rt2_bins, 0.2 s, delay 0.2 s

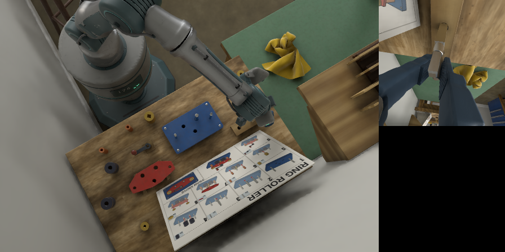R 569 368 56, 8 42 -91, -98 19 0, 11. Camera 633 26 1033, -15 9 -98, 52 85 0

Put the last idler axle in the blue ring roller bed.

0 128 128 135 128 128 128 255
